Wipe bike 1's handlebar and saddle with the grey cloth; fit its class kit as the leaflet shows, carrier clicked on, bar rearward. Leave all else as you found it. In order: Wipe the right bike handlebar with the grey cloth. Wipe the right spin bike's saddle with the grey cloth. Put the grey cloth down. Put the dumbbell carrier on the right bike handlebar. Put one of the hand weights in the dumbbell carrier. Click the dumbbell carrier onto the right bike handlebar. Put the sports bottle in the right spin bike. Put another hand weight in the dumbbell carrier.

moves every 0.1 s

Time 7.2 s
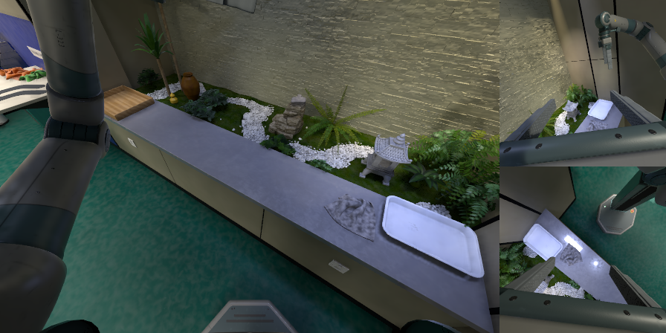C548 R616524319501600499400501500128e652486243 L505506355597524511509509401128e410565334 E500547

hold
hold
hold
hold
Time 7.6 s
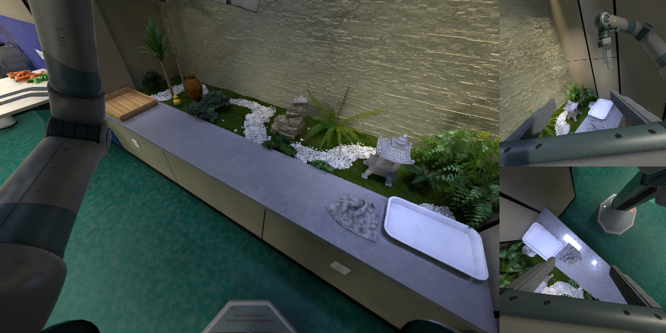C547 R616525319499600500400499500128e646487247 L506505354596525511509510401128e404565337 E500547

hold
hold
hold
hold
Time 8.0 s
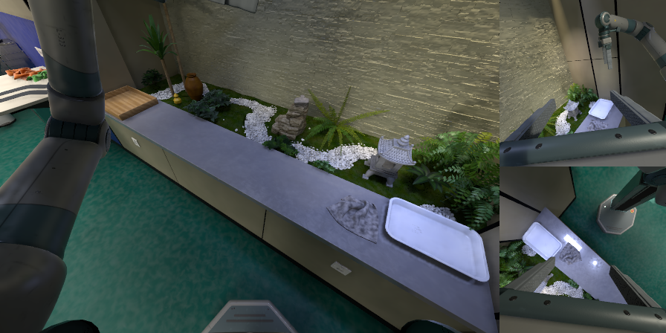C547 R616524319500600500400500500128e649486246 L506506355596524511509509401128e406565336 E500547

hold
hold
hold
hold
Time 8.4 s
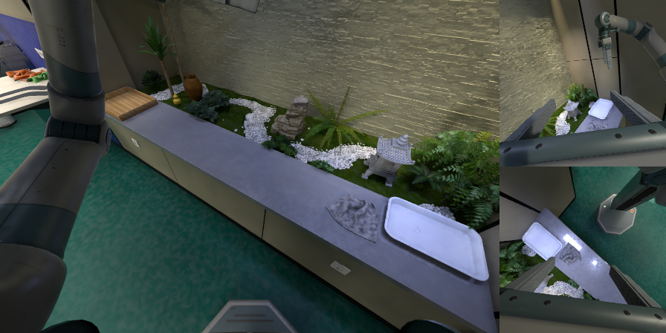C547 R616524320500600500400500500128e648487246 L506505355596525511509509401128e405565336 E500547

hold
R499499498
R500500498500501501500
R499502499501503502500
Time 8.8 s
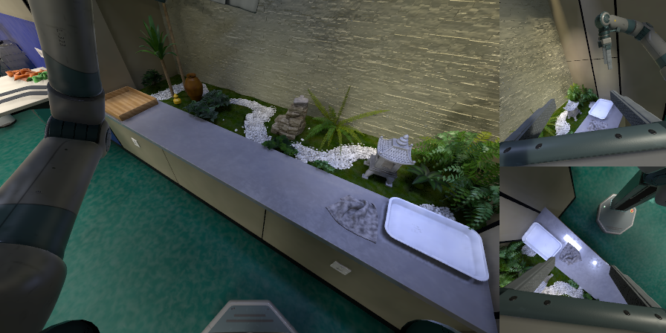C547 R616525319499600500400499500128e648487246 L506505355596525511509509401128e406565336 E500547

R497503501501505503500
R495505503501507504500
R494507504501509506500e502503499
R494510505501512508500e503504498
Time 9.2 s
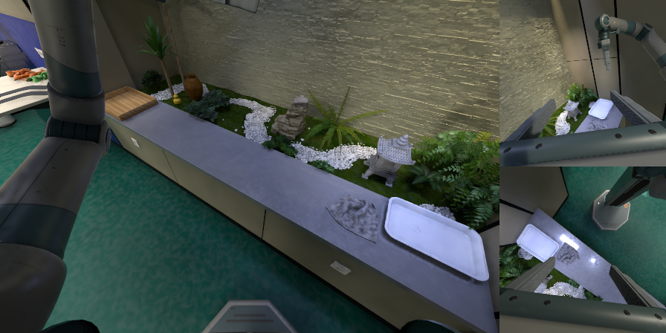C547 R615527321494600501401494509128e649488246 L506505355596525511509509401128e406565336 E500547

R493511506501514509500e505506497 L499499498
R492513507501517511500e506508497
R491514508501519512500e507509496
R490515510501522514500e508511495
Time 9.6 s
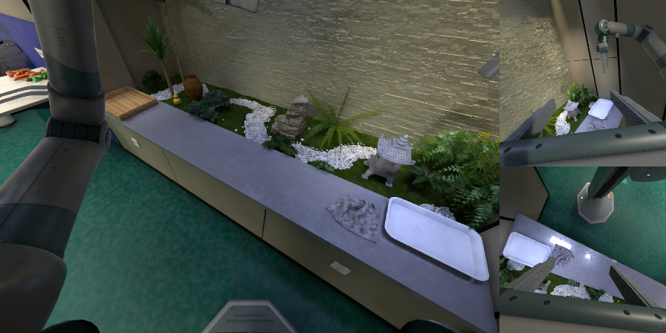C547 R613532324482598504406481528128e651490244 L506505355596525511509509401128e405565336 E500547

R489516512500524516500e509512495
R488516513498527518500e510514495
R488516515497529520500e510515496
R488516517496531521500e510517495
